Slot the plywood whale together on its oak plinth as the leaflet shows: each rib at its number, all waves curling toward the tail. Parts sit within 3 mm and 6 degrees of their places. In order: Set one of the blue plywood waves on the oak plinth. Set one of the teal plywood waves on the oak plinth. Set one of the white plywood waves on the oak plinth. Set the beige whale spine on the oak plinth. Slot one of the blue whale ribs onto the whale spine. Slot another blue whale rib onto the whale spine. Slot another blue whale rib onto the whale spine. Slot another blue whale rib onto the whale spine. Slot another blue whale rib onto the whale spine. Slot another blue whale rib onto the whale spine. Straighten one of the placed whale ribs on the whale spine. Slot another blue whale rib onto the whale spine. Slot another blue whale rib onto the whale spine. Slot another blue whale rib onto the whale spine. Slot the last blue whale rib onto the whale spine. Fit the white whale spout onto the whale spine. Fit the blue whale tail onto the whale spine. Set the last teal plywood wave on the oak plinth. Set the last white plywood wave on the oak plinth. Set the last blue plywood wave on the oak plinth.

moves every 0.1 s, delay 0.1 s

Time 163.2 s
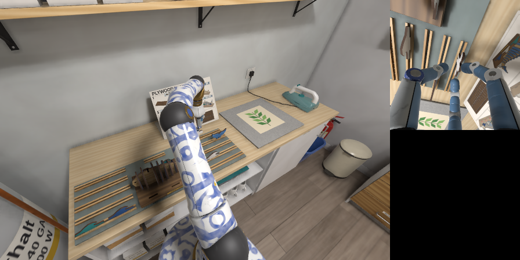C543 R503643418500600499465501594027t500478647i518510647m481511646e490566338

R503517513501487500500
R500510506
hold
hold
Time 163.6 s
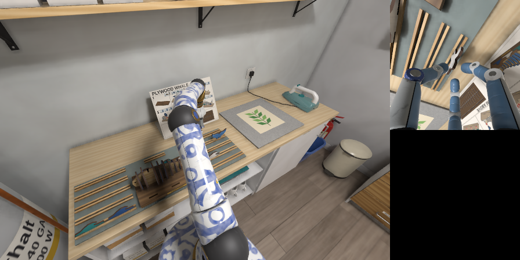C543 R504649424500600499450501587027t500478647i518510647m481511646e494573344

hold
hold
R500505500500499500500t500504500i497499500m502499500
R500511499t500506500i495498500m504498500
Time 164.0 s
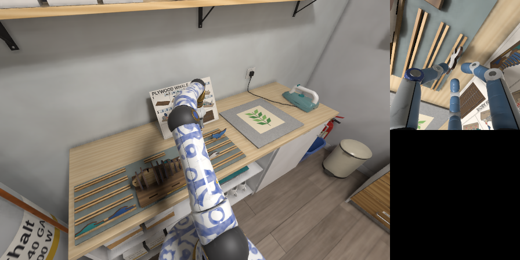C543 R504650424500600500450500587025t500479647i518510647m482510646e494573344

R500518499t500506500m504498500
R500521500t500506500i495497500m504498500
R500519500t500506500i495497500m504498500e496509503
R500514500t500506500i495497500m504498500e496507502
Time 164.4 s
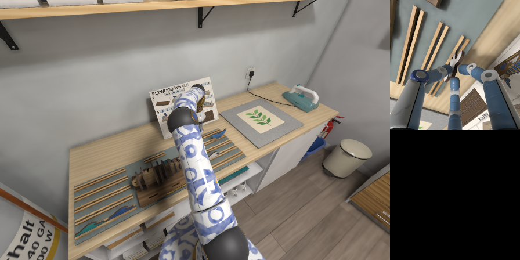C543 R504658423500600500450501586012t500487647i512507647m486508647e492576345

R500506500t500501500i495497500m504497500
R501502500t500500499i500499500m504497500
Rm505496500
Ri502500499m505496499
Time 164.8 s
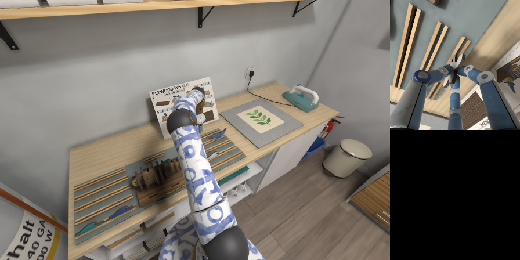C543 R504659424500600500450500586008t500487647i510507647m490506647e492577346

Rm506496499
Rt500508496i491494495m508495495
Rt500521488i476486484m522486483
Rt500531479i467480470m531480468
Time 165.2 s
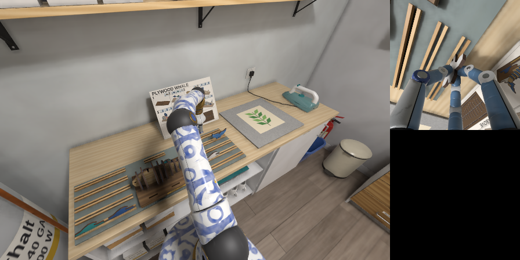C543 R504659424500600500450500586002t500488646i507505645m495505646e492577346

Rt500532476i466479465m533478464
Rt500531477i467480466
R500498500m533479464
R500491500t500530478
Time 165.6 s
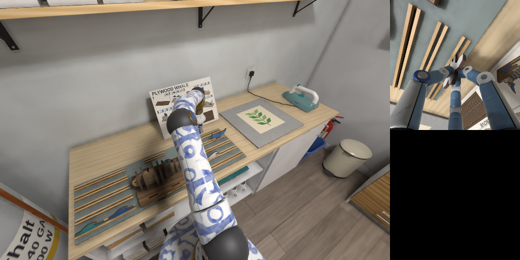C543 R504659424500600500450500586000t500489646i505505644m496505645e492577346

R499484498500499500500
R492479488500493500500
R484477476500486500500
R477476467500480500500
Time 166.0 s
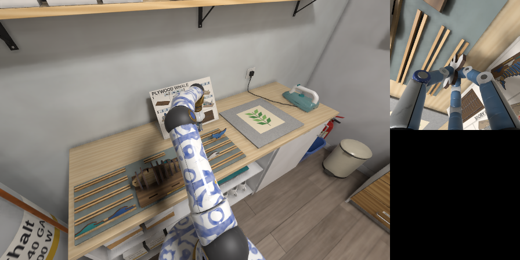C543 R501651418500600500441500581000t500489646i505505644m496505645e490569340

R474476463500477500500
R472475460500476499500e487466462
R472475459499476499500
R472476459499476499500
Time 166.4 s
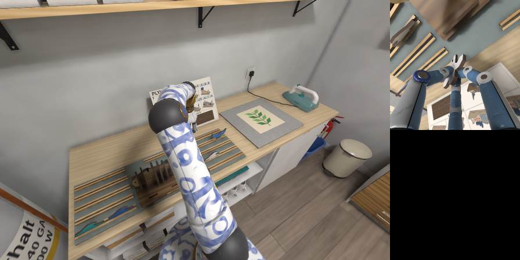C543 R490641402500600501417499556000t500489646i505505644m496505645e486554324

R473477460499476500500
R472477460499475500500
R471478459499475499500
R471479458499475499500
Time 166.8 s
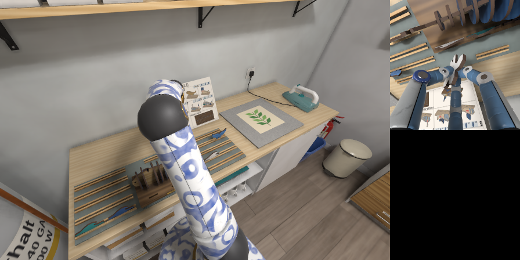C543 R478631385500600502403500523000t500489646i505505644m496505645e489542308

R470480458499475500500
R470481458499476500500e513485469
R470483458500476500500e513487471
R470486457500476500500
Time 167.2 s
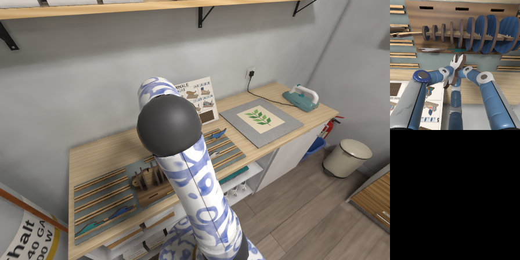C543 R466624367499600502401500487000t500489646i505505644m496505645e495535294

R470489457499476499500
R471495459499477499500
R473501462500479500500
R483507474500486500500
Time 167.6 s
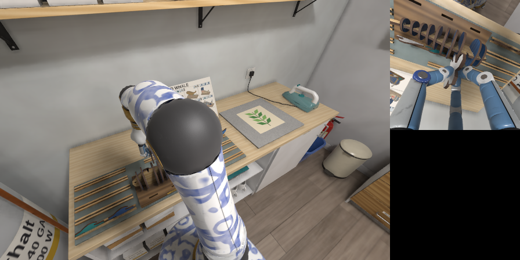C543 R454621349500600502411501455000t500490646i505505644m496505645e501532286

R492510487499493500500
R496507496
hold
hold
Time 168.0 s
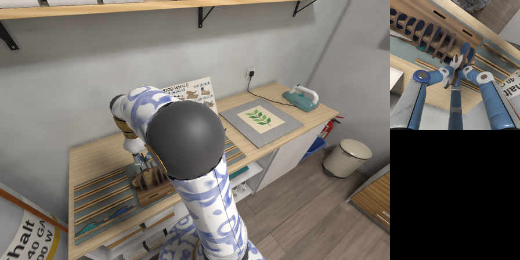C543 R452624345500600502414501449000t500490646i505505644m496505645e501532286

hold
R500500500
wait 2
R500504501499500500500
R499510502
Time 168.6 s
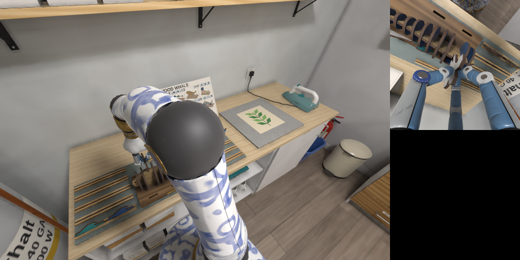C543 R452625345500600501414500449000t500490646i505505644m496505645e500532286

R499517502499501501500
R500521500
R500519500500500500500
R500516500
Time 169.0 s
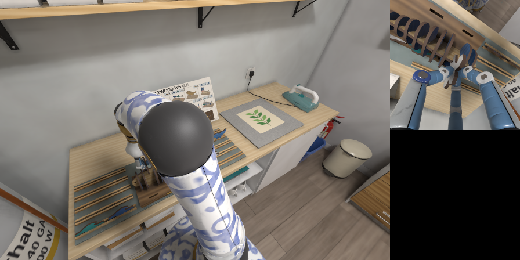C543 R451632346499600500413499450000t500490646i505505644m496505645e497533288

R500509501
hold
hold
hold
Rt500516491i481488486m519487485
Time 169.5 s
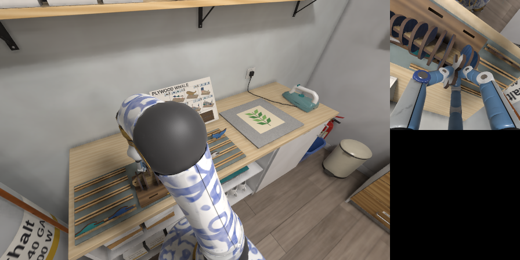C543 R451635346499600500414499450000t500490646i505505644m496505645e495534289

Rt500501500i499500500m501500500
Rt500499500i501500500m499500500
Rt500499500i501500500m499500500
Rt500499499i501500499m499500499
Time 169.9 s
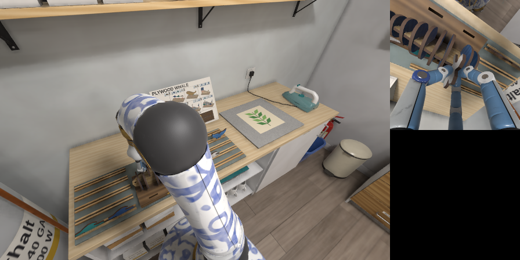C543 R451635346499600500414499450005t500487647i507506646m494507647e495534289

Rt500498499i502501499m499500499
Rt500493499i506503500m492503499
Rt500492500i507502501m491503500
Rt500496501i506502502m492503501
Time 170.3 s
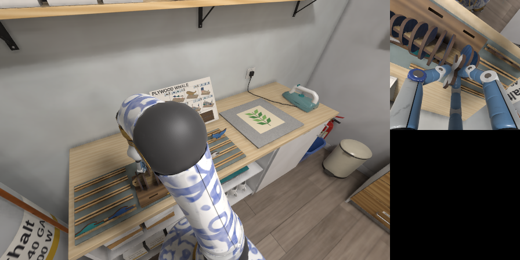C543 R451635346499600500414499450017t500481646i512509645m488508645e495534289

Rt500500501i504501501m496501501
hold
hold
R500491500m499500500
R501481501t500498500i503501500m497501500
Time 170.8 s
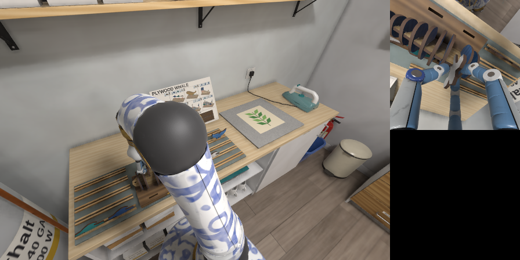C543 R451635346499600500414499450021t500480647i516510646m484509646e495534289

R507474506500503500500
R515473513501507500500
R528482524501512499500
R538493533502517499500
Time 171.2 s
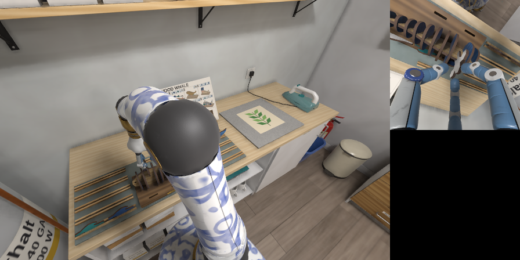C543 R454625349499600501411499454026t500479647i518510646m482510646e500532287

R541502538502520499500
R542506538502520499500e492505512
R542509537502520499500e489506515
R541510537503520499500e489508519
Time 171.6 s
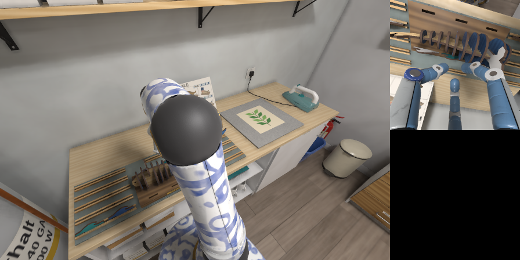C543 R473625366501600503401501483027t500478647i519511646m481510646e498534294

R542512538503520498500e489509522
R541513537503520498500e488512526
R541515537503520499500e489514529
R540516536503520499500
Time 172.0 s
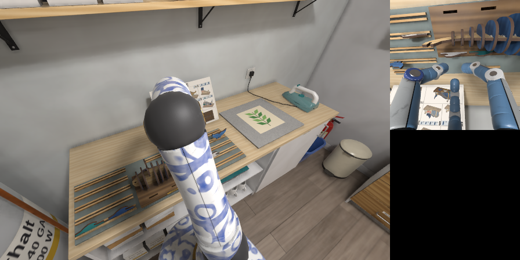C543 R489630380504600506400503509027t500478647i519511646m481510646e494537302

R541516537503520499500
R540516537503520499500
R540517537503520499500
R539518536503519499500
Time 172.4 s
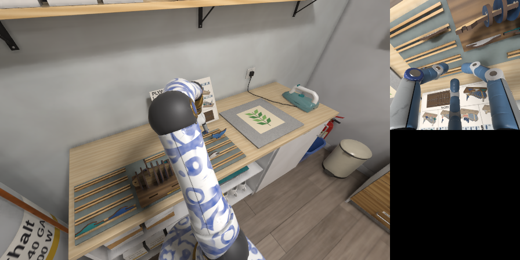C543 R508637398507599507409504542027t500478647i519511646m481510646e492548321

R539519536504520499500e504529536
R539519536504520499500e506532536
R539519536503520499500
R539519536503519499500
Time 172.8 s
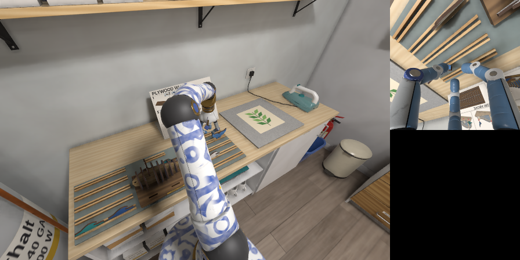C543 R525645414511599508425503566027t500478647i519510646m481510646e495561337

R538519535503519499500
R534518532503517499500
R524515523503513500500
R514512513502507500500
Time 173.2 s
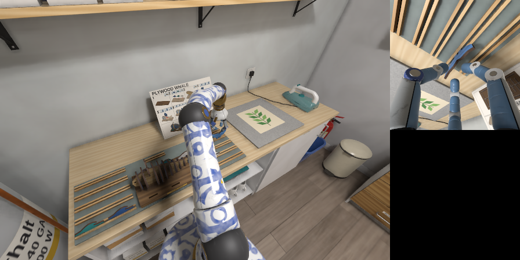C543 R539652427514599507443503582027t500478647i519511646m481510646e503573347

R505506506502503500500
R501503502
hold
hold
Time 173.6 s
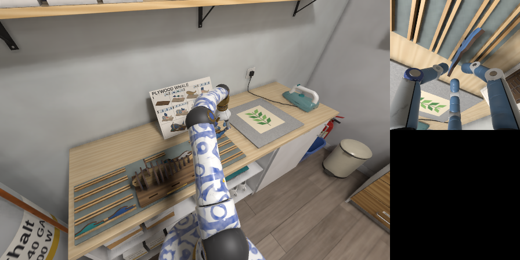C543 R542656431515599508449501586027t500478647i519510646m481510646e506578350

hold
hold
R500507500t500505500i496498500m504498500
R500515501
R500519501t500505500m504498500
